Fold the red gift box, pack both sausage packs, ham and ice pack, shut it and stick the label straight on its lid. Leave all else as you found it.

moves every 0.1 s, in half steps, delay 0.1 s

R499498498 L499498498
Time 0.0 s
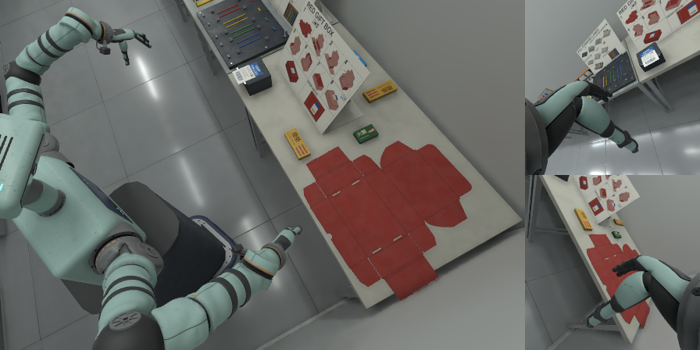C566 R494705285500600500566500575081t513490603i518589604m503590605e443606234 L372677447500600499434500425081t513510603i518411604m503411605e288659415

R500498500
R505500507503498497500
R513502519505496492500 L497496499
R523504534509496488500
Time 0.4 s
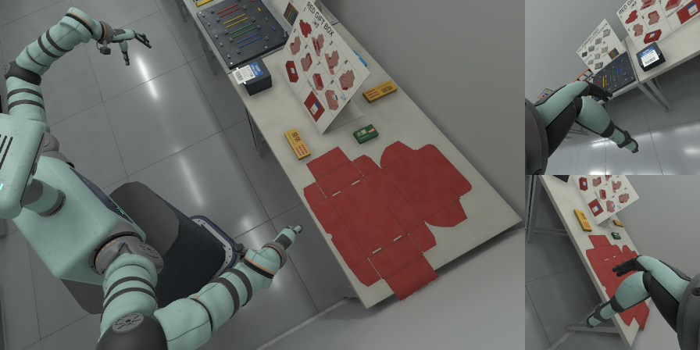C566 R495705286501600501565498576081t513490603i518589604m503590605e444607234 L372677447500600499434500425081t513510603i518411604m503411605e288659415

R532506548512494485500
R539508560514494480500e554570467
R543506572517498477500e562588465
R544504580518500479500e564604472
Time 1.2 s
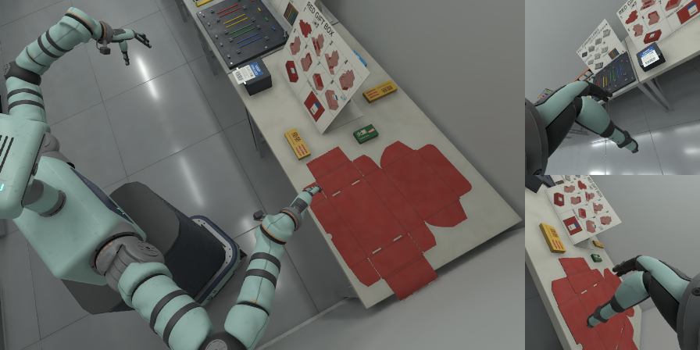C566 R513707318528594522560465572081t513490603i518589604m503590605e467642225 L372677447500600499434500425081t513510603i518411604m503411605e288659415

R514500584509512495500e542644544
R504504575504510501500e529636555
R494508570499508504500e518628568
R484510566497506510500e508616576
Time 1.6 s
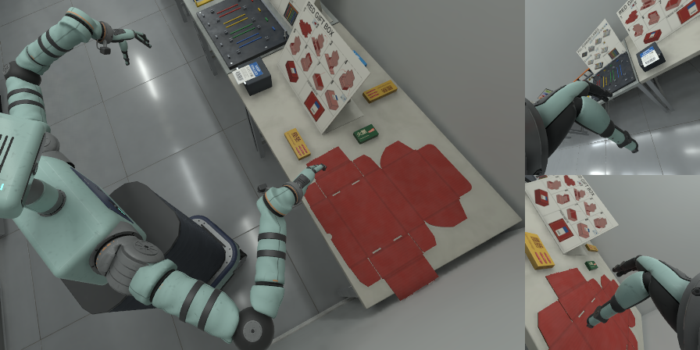C566 R515709337530593523566463565081t513490603i518589604m503590605e477678238 L372677447500600499434500425081t513510603i518411604m503411605e288659415

R476512558496502512500e498598575
R471512549494498513500e492580571
R470510541493496511500e489564564
R475510530495496508500e489548551
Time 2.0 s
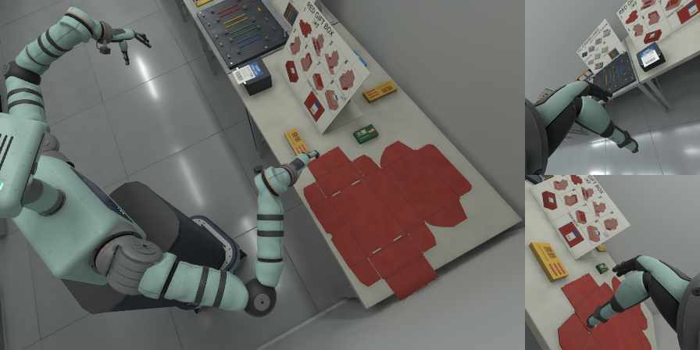C566 R510712349521596519569472567081t513490603i518589604m503590605e476696253 L372677447500600499434500425081t513510603i518411604m503411605e288659415

R482506521496496506500e490532538
R487502511e493518522
R494498502501498502500e497508510
Re499502504
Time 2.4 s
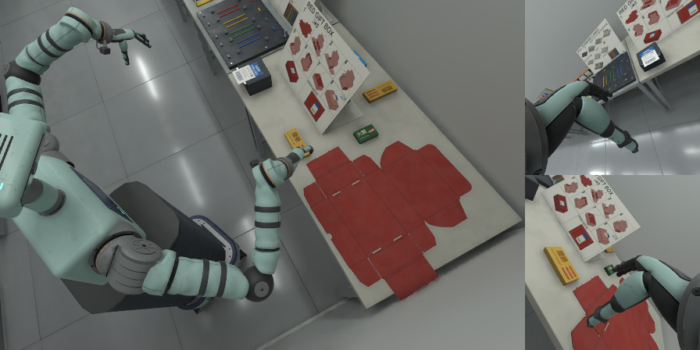C566 R507714352517597517568476569081t513490603i518589604m503590605e474700258 L372677447500600499434500425081t513510603i518411604m503411605e288659415

hold
hold
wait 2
R497494497
hold
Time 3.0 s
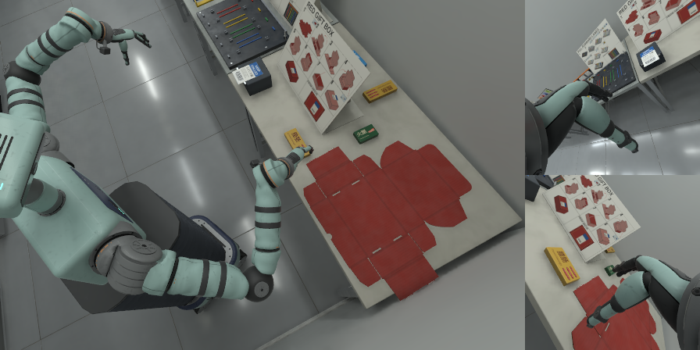C566 R507714352517597517568476569081t513490603i518589604m503590605e474701258 L372677447500600499434500425081t513510603i518411604m503411605e288659415

hold
hold
Re491518512
Re474548529
Re461566544
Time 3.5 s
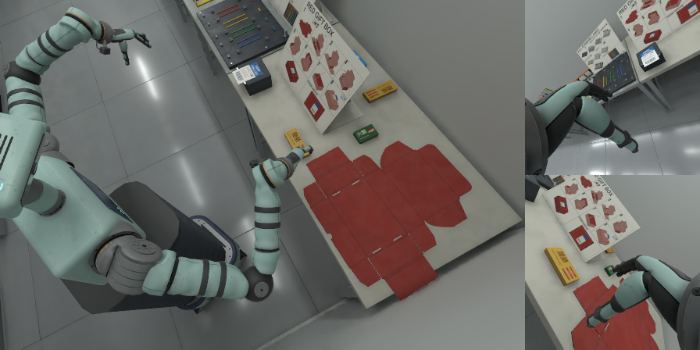C566 R507713352517597517568476569081t513490603i518589604m503590605e473702259 L372677447500600499434500425081t513510603i518411604m503411605e288659415

Re452568554
Re446564562
Re444556567
R497496499e441546573
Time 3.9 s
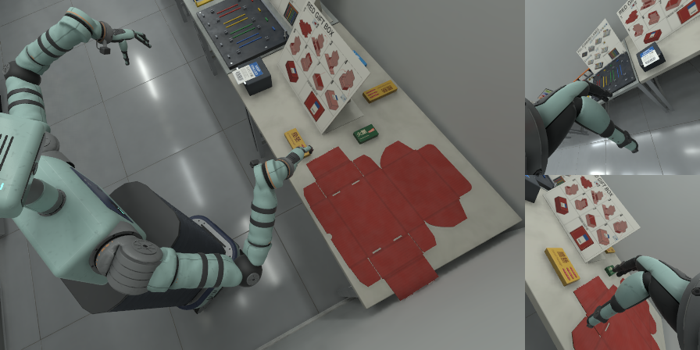C566 R507713352516597518568476569081t513490603i518589604m503590605e460719273 L372677447500600499434500425081t513510603i518411604m503411605e288659415

Re452530560
R499498498
hold
hold
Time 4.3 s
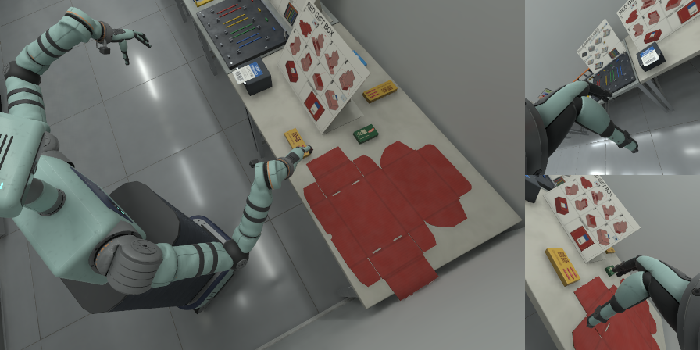C566 R507713352517597518568476569081t513490603i518589604m503590605e454723280 L372677447500600499434500425081t513510603i518411604m503411605e288659415

hold
R499496498 B504499495
B512497484
B523494471
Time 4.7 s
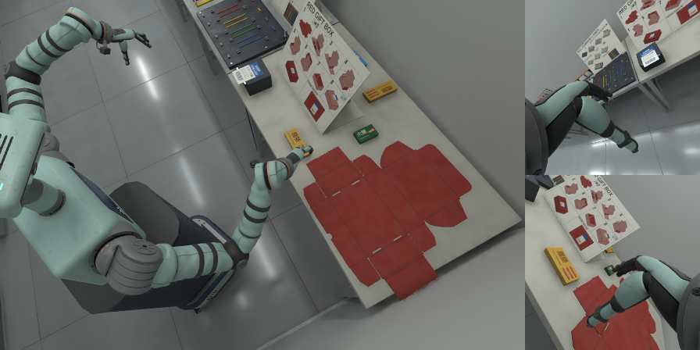C566 R507713351517597517568476569081t513490603i518589604m503590605e454723280 L373677447501600499434500425081t513510603i518411604m503411605e289659416

B534491458
B543488446
B550485437
B554483431
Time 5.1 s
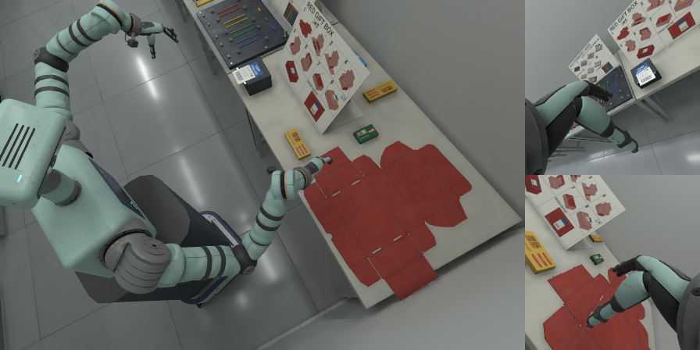C566 R524713340519597515576475560081t513490603i518589604m503590605e464723276 L402677452501600499425500434081t513510603i518411604m503411605e317659431

B557483428
B557483428
B555483430
B550484435
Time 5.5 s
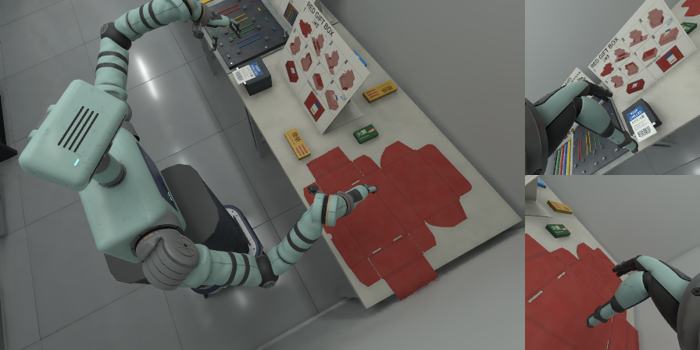C566 R553713316522597511587476542081t513490603i518589604m503590605e479723266 L458677451500600499413499451081t513510603i518411604m503411605e368659449

B544487443
B537490453
B527493466
B516495480
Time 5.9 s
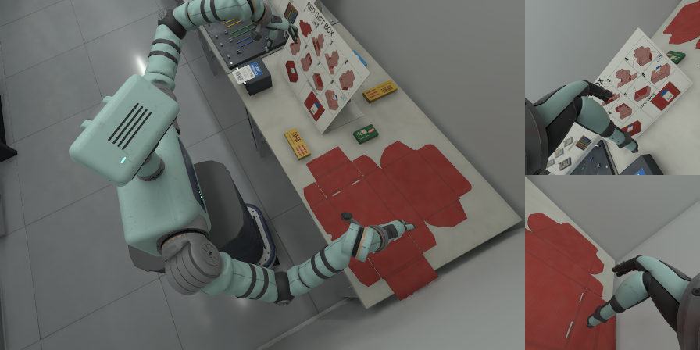C566 R571714291523597507594476526081t513490603i518589604m503590605e489723255 L502677441499600499405499467081t513510603i518411604m503411605e412659455

hold
hold
hold
hold
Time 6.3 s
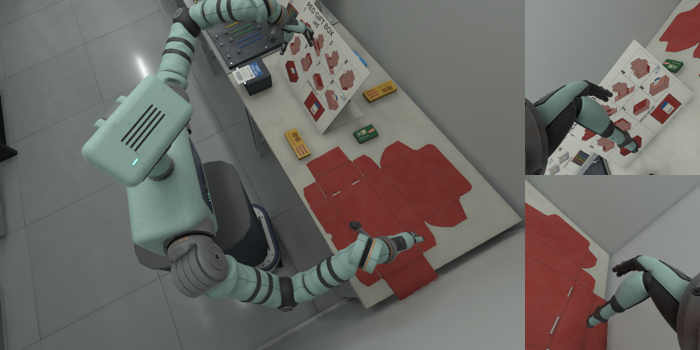C566 R573713285524597506594476523081t513490603i518589604m503590605e490723252 L509677437500600499404500471081t513510603i518411604m503411605e420659455

hold
hold
hold
hold
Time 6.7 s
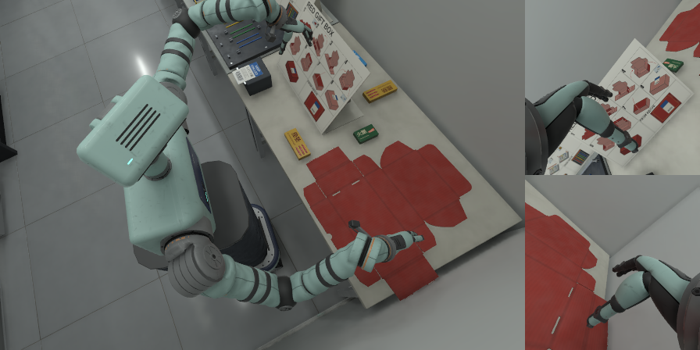C566 R574713285523597506594476523081t513490603i518589604m503590605e491723252 L509677438500600499404499471081t513510603i518411604m503411605e421659455

hold
hold
R518498496t500504501i500497501m500496500 L521514471501502497500t500497501i500503501m500504500
R540500492t500509501i500491501m500491500 L546532440502506493500t500491501i500509501m500509500
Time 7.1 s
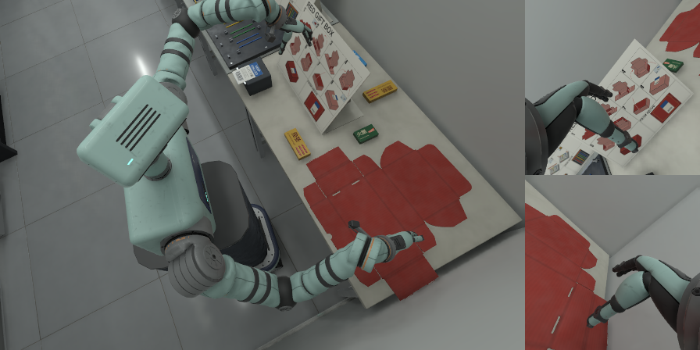C566 R573713285524597506594476523081t513490603i518589604m503590605e491723252 L509677438500600499404500471081t513510603i518411604m503411605e421659455

R547502489t500511501i500489501m500488500 L556538431502508493500t500488501i500511501m500512500
R545502488t500513500i500488500m500488500 L553538430502508493500t500488500i500512500m500512500
R543498489t500511500i500490500m500488500 L551536430501506491500t500489500i500510500m500512500
R541498489499502498500t500511500i500489500m500488500 L549536431501506491500t500489500i500511500m500512500
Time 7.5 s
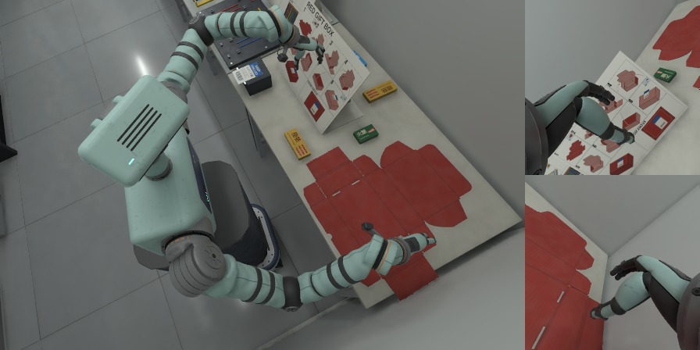C566 R583714284523597506594476523063t513502605i518577606m503577605e495719252 L520685424504600500403504475063t513498605i518423606m503423605e434667452

R541498489t500513500i500489500m500488500 L549536431501508491500t500487500i500511500m500512500
R542498491t500512500i500489500m500488500 L550536433501508491500t500488500i500511500m500512500
R543500491t500510500i500488500m500488500 L550536433501508491500t500490500i500512500m500512500
R543500491t500510500i500494500m500495500 L550536433501506491500t500490500i500506500m500505500e558546453
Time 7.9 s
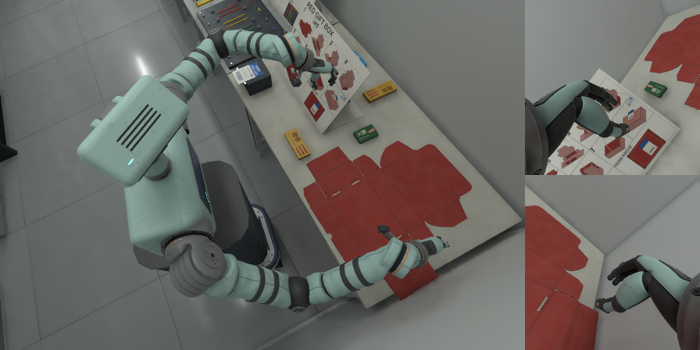C566 R592714282523597505594476522034t513516605i518563606m503562605e501714252 L532694409510599501402510480035t513484605i518437606m503438605e447675446

R542498491t500504500i500493500m500495500 L550538433502506493500t500496500i500507500m500505500
R542500491500502500500t500504500m500496500 L550538433502508493500t500496500m500504500
R540500492t500503499i500496499m500497499 L550538433501508491500t500497499i500504499m500502499
R537502491t501512496i500491497m500495498 L551538435503506490500t501488496i500509497m500505498
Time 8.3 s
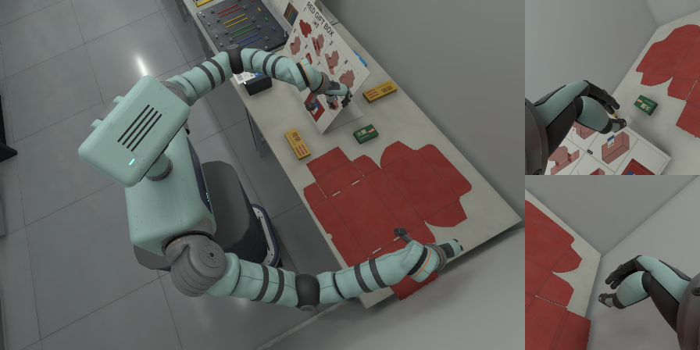C566 R603715280523597505595476522018t513524605i518554606m504555606e506708254 L544703394515599501402515486018t513477605i518446606m503446606e458684436

R531506493t500501500i500499500m500499500 L551536435503506490500t500498500i500501500m500501500
R522512496i500502501 L549536435501508491500i500498501
R513518500 L543540444501506491500
R507524502 L537546455500504494500
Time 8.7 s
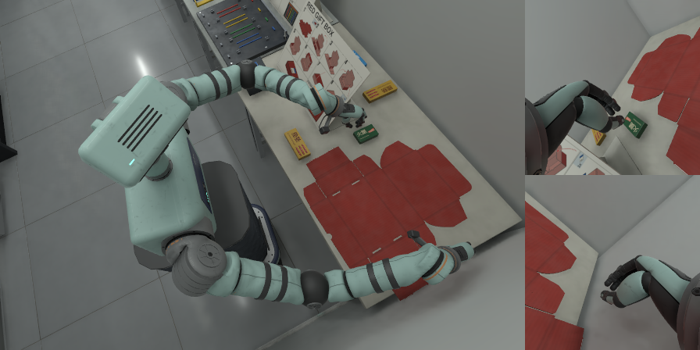C566 R610718278523597505595477522011t513528604i518551605m504552605e510702255 L556712380521598502403521491011t513472604i518449605m503448605e467690424

R503528501 L525554474501504496500t500501500
R501526502 L512556493
R499514503 L503536501
R496502501
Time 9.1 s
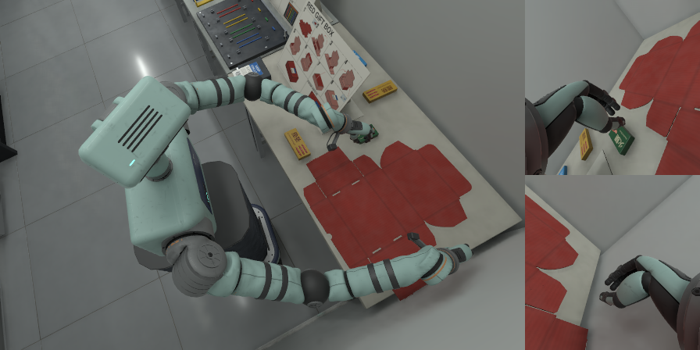C566 R612724278523597505595476522014t513526605i518552606m504552605e510703256 L562724373524597502403524494014t513474605i518448606m503448605e470695416

hold
hold
hold
hold
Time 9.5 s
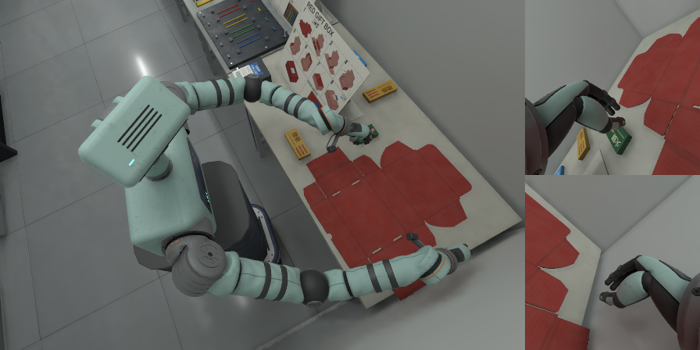C566 R612725278523597505595476521014t513526605i518552606m504552605e510703256 L562725373524597502403524494014t513474604i518448606m503448605e470696416

R497494503 L497496503
L495494504
R497494503
hold
R496496501
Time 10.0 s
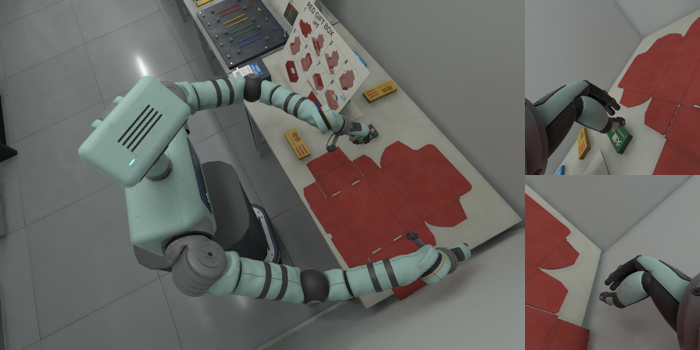C566 R612725279523597505595476521014t513526605i518552606m504552605e510703256 L562725373524597502403524494014t513474604i518448606m503448605e469696416

hold
R496502501 L498502501e501512496
R496518501e503522501 L498518501e499548485
R498538501e506542500 L498538501498500501500e496582476
R500546500e506552498 L500548500e496596472
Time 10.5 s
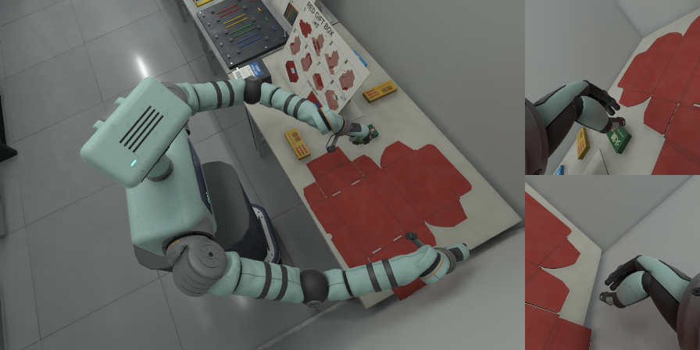C566 R612727279523597505595476521014t513526605i518552606m504552605e510705256 L562727373524597502403524494014t513474604i518448606m503448605e469700415

R498546501e506554498 L500546500e497594469
R496538501e507552495 L497538499e497586469
R496522499e509546495 L496524499e502578470
R496502499e509530497 L494506500501500497500e503560467
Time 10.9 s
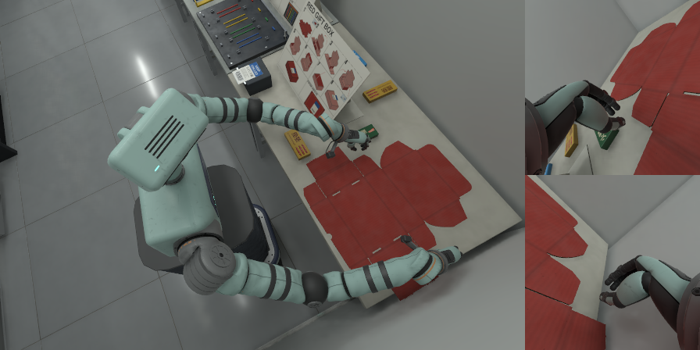C566 R612738279523597505595477521014t513526605i518552606m504552605e510718255 L563738373523597501403523494014t513474604i518448606m503448605e468721409

R496492501e506508498 L496494501e501528474
hold
hold
hold
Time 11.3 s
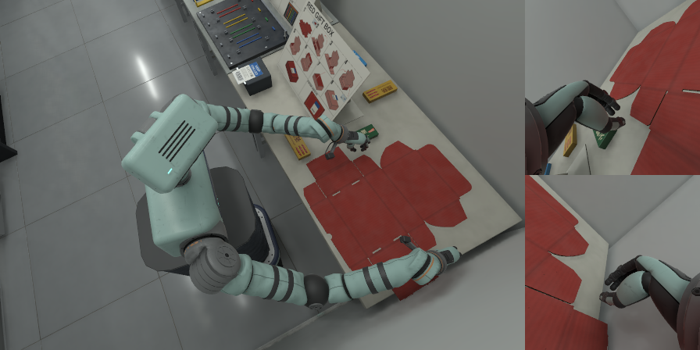C566 R612739279523597505595476521014t513526605i518552606m504552605e511722254 L562739373524597501403524494014t513474604i518448606m503448605e468729404

R500528506 L498528505
R503554509 L498554507500498500500
R503550508 L498550505
R497532503 L494532502
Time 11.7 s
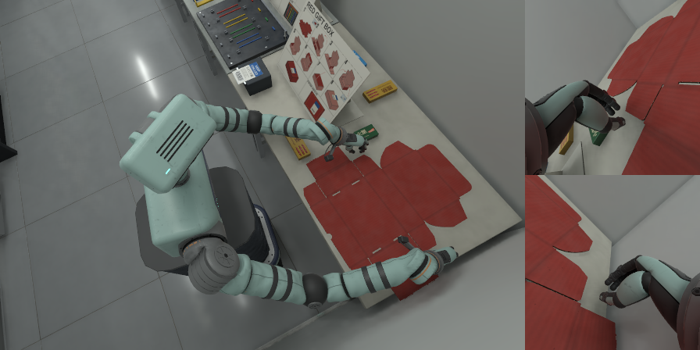C566 R613745279523597505595476521014t513526605i518552606m504552605e511723255 L562745374524597502403524493014t513474604i518448606m503448605e466731404

R483514495 L486516497
R470504488 L475506490
R457502482 L462502484
R445502478 L450502480500502500500t500503501
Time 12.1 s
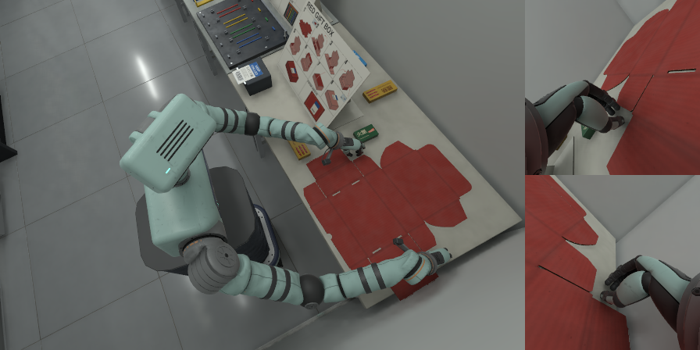C566 R610750279523597505595476521011t513529604i518552606m504552605e508726253 L560750373524597502403524493011t513471604i518448606m503448605e463733404

R433502475t499495501 L440502475t500505501
R426500474500502500500 L431500474501502502500e462528501
R424500472t499493502 L427500475501504502500t500507502
R426500474500502500500t499492502 L430500477t500507502
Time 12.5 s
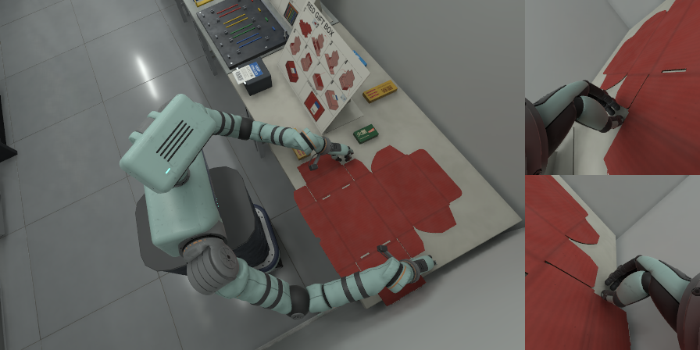C566 R597750273524597505595475521010t513530604i518552606m504552605e497734246 L548750368524597502403525494010t512470603i518448606m503448605e455739403

R434500477 L439502478t500507502
R444500480501502502500t499492501 L453500481500502500500t501507502
R465494487 L470492488t501508502
R485482495t499492501 L487480494t501508501
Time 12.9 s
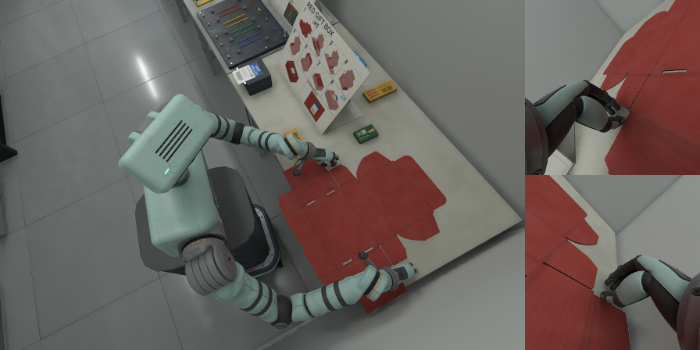C566 R583749268524597505595475519012t513528604i518552606m504552605e486740239 L535750364525597501403525496011t512472604i518448606m503448605e447745402

R498454501t500495501 L498456501
R503434503t501502500 L504438505t500498499e532484488
R501452502t501505499 L501454504t500496499
L498482501
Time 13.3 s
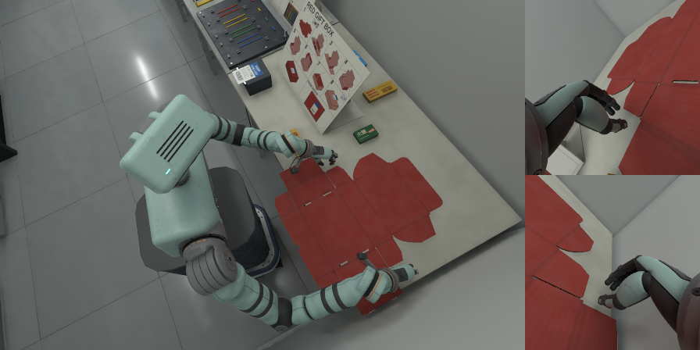C566 R582741268524597505595476519019t512521605i518552606m504552605e488738238 L534742363524597501403525496018t513478605i518448606m503448605e450744400

Lt499497500
hold
Rt500501500 B499500500
B491498500
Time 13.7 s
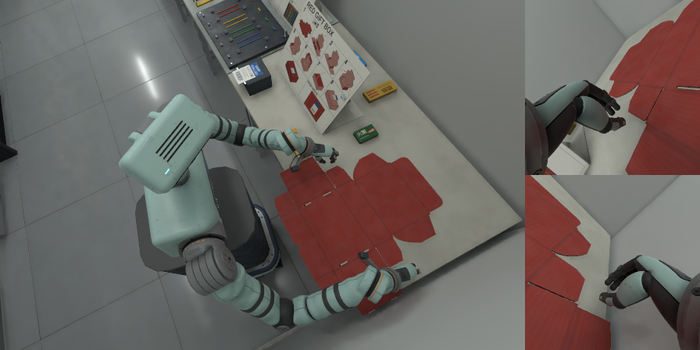C566 R582740268524597505595476519014t513525604i518552606m504552605e489737238 L534740363524597501403524496014t512474605i518448606m503448605e451743399

B476496499
L490492497500500500500 B462494498
B454493498
B453492498
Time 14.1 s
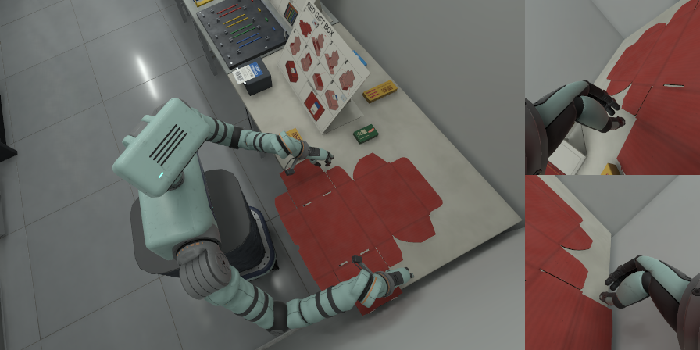C566 R574740264523597505595476519014t513526604i518552606m504552605e480738234 L527740360524597501403524496013t512474605i518448606m503448605e442744395

R501498502 B461493498
B475496498
hold
hold
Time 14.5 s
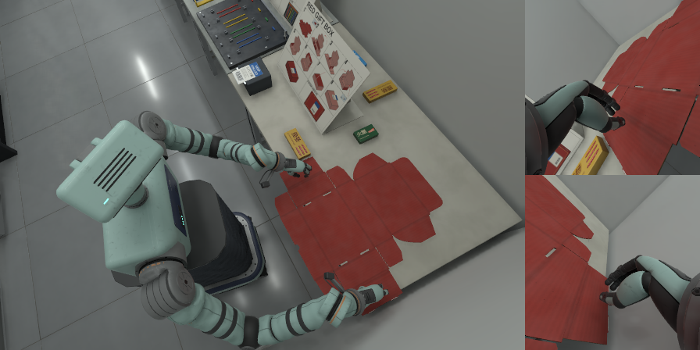C566 R556739253524597505595475518014t513526604i518552606m504552605e465737226 L509738350525597501403525497013t512474605i518448606m503448605e428743387

hold
hold
hold
hold
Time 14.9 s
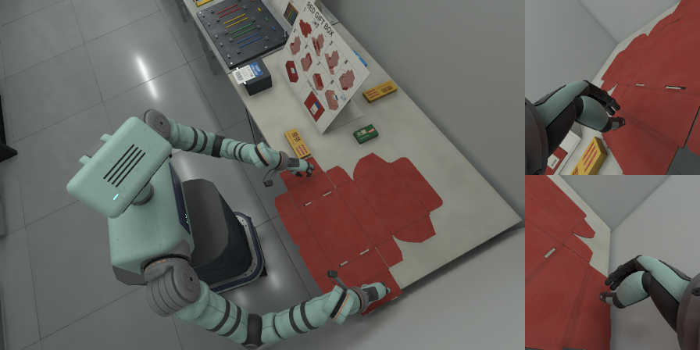C566 R559740255523597505595476518014t513526604i518552606m504552605e465737226 L512740351524597501403524497013t512474605i518448606m503448605e428743387

hold
L501500504
hold
hold
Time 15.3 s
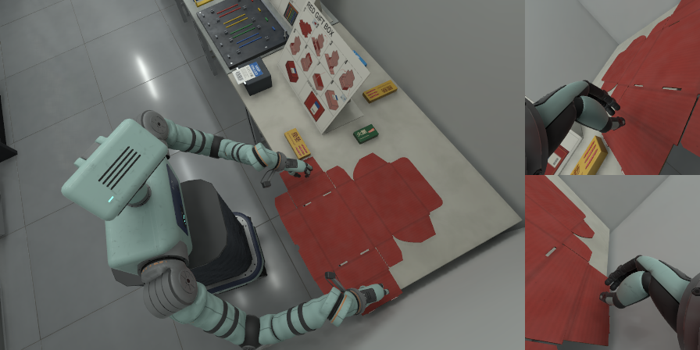C566 R558740254524597505595476518014t513526604i518552606m504552605e464737226 L511740351524597501403524497013t512474605i518448606m503448605e428743387

R467496521504494492500 L527482528477492500500t500503500i500497500m500497500
R440496541506486483500 L559468557451484499500t500509500i500491500m500491500
R431498551508484480500 L570462568442480498500t500514500i500486500m500486500
R431500551508484480500 L570464568442480498500t500512500i500488500m500488500
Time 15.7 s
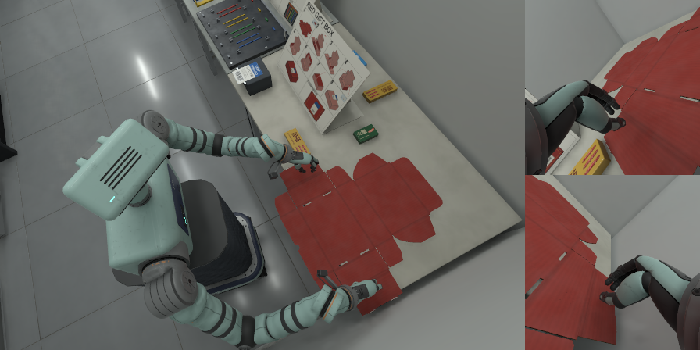C566 R552740259529595508593470522014t513526604i518552606m504552605e459741226 L518737356524596485403522487020t512477605i518444606m503444605e430742388

R432500548508482482500 L566470559442478500500
R432500548508482482500 L558474547443478502500e524478508
R432500548508484482500 L547480534443478502500e516478522
R431502549508484482500 L537486525444476503500e511486513
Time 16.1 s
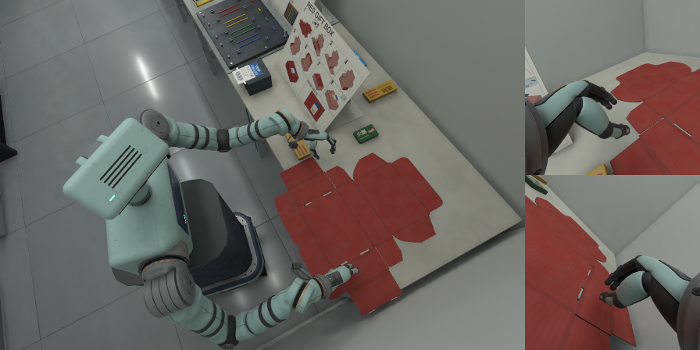C566 R536740271542589519583454532014t513526604i518552606m504552605e440748226 L534730368529579446408508462043t512488605i518433606m503433605e437735392

R432502548510482479500 L526494514444476505500e507498495
R432500548510482479500 L518500504443478508500e500502500
R435502545508484482500 L516504498443478508500e497504499
R441506543507486485500 L514504497443476508500e494504502
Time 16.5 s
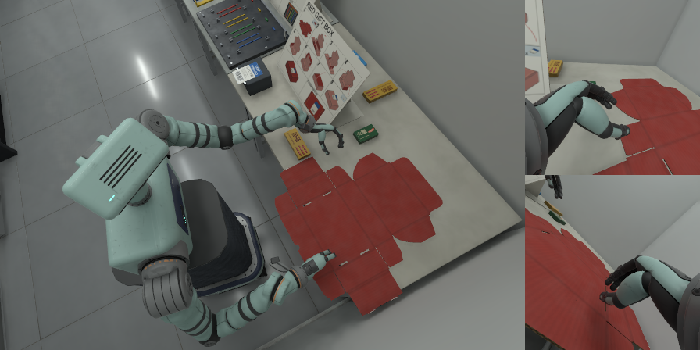C566 R524740281551581529572441537014t513526604i518552606m504552605e428751227 L539728370535556425415487450044t512489605i518432606m503432605e437735392

R452514537504488488500 L514504497444476510500e493504498
R462520531504492492500 L514506497444478510500e493504498
R474528522503496497500 L514506497444478510500e493506494
R485532516 L512506498444478510500e494508496
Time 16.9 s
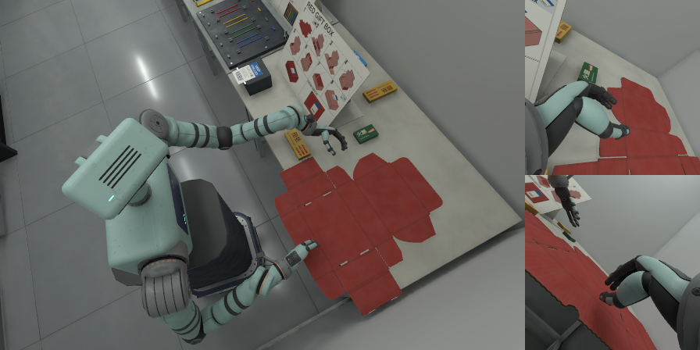C566 R513744290556574536562433541014t513526604i518552606m504552605e414751228 L544729369548520415427454449044t512489605i518432606m503432605e436737392

R493532509 L514506497444478510500e494506500
R497530503 L514508497446478509500e496504499
R498528501 L512508498444478510500e495504498
R500526500 L510508498448480508500e496504495
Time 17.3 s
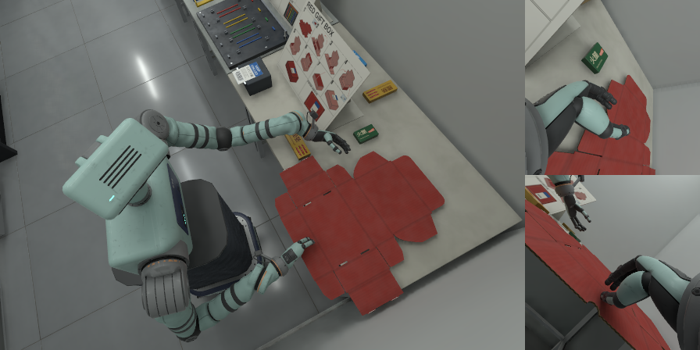C566 R511750291556574537562433541012t512528604i518552606m504552605e412751229 L547730368560492421438432460044t512489605i518432606m503432605e435737392

R500516500t500497501 L506504498468486505500e499502496
hold
R498498501t500496501
L498496501
